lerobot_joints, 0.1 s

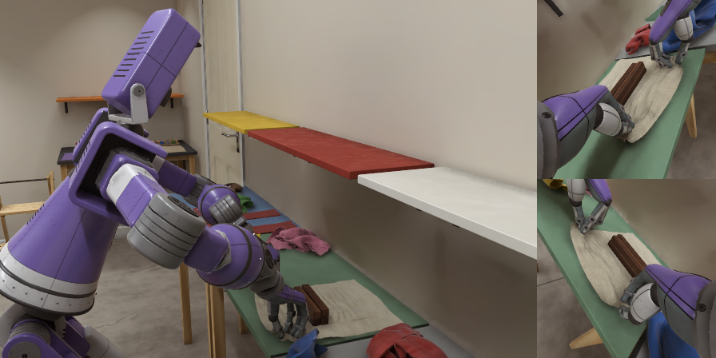R joints 88 86 -97 127 38 -31 41, 384 -277 14, -1 0 -100, 90 43 -1, 8, tips 16 38 122, 21 60 124, 4 63 124, -13 60 121. L joints 84 23 -87 119 26 -77 61, 402 -75 34, 0 0 -100, -82 57 0, 0, tips 13 -46 124, 22 -49 125, 4 -48 125, -12 -47 122. Torso joints 401. Base. Camera 17 -1287 605, 31 93 -22, 95 -32 -2
{"right_j1.pos": 88.1, "right_j2.pos": 86.4, "right_j3.pos": -97.0, "right_j4.pos": 127.4, "right_j5.pos": 37.9, "right_j6.pos": -30.6, "right_j7.pos": 41.0, "right_grip.pos": 9, "right_thumb_x.pos": 15.9, "right_thumb_y.pos": 38.3, "right_thumb_z.pos": 122.3, "right_index_x.pos": 21.2, "right_index_y.pos": 59.9, "right_index_z.pos": 124.0, "right_middle_x.pos": 3.7, "right_middle_y.pos": 62.9, "right_middle_z.pos": 124.2, "right_ring_x.pos": -12.6, "right_ring_y.pos": 59.9, "right_ring_z.pos": 121.3, "left_j1.pos": 84.1, "left_j2.pos": 22.7, "left_j3.pos": -86.6, "left_j4.pos": 118.9, "left_j5.pos": 25.5, "left_j6.pos": -76.7, "left_j7.pos": 60.7, "left_grip.pos": 0, "left_thumb_x.pos": 13.4, "left_thumb_y.pos": -46.1, "left_thumb_z.pos": 123.7, "left_index_x.pos": 21.7, "left_index_y.pos": -48.7, "left_index_z.pos": 125.2, "left_middle_x.pos": 4.2, "left_middle_y.pos": -47.7, "left_middle_z.pos": 125.4, "left_ring_x.pos": -12.2, "left_ring_y.pos": -46.8, "left_ring_z.pos": 121.9, "t1.pos": 400.6, "forward.pos": 0.0, "left.pos": 0.0, "turn_left.pos": 0.0}

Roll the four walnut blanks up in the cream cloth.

{"right_j1.pos": 88.1, "right_j2.pos": 86.1, "right_j3.pos": -96.9, "right_j4.pos": 127.2, "right_j5.pos": 37.8, "right_j6.pos": -30.7, "right_j7.pos": 41.1, "right_grip.pos": 10, "right_thumb_x.pos": 15.4, "right_thumb_y.pos": 35.8, "right_thumb_z.pos": 123.0, "right_index_x.pos": 20.8, "right_index_y.pos": 59.7, "right_index_z.pos": 124.7, "right_middle_x.pos": 3.7, "right_middle_y.pos": 62.3, "right_middle_z.pos": 124.2, "right_ring_x.pos": -12.6, "right_ring_y.pos": 58.2, "right_ring_z.pos": 121.3, "left_j1.pos": 84.1, "left_j2.pos": 22.7, "left_j3.pos": -86.6, "left_j4.pos": 118.9, "left_j5.pos": 25.5, "left_j6.pos": -76.7, "left_j7.pos": 60.7, "left_grip.pos": 0, "left_thumb_x.pos": 18.4, "left_thumb_y.pos": -75.2, "left_thumb_z.pos": 108.3, "left_index_x.pos": 18.7, "left_index_y.pos": -29.8, "left_index_z.pos": 115.5, "left_middle_x.pos": 4.9, "left_middle_y.pos": -38.2, "left_middle_z.pos": 120.0, "left_ring_x.pos": -12.2, "left_ring_y.pos": -47.2, "left_ring_z.pos": 121.6, "t1.pos": 400.6, "forward.pos": -0.1, "left.pos": 0.0, "turn_left.pos": 0.0}
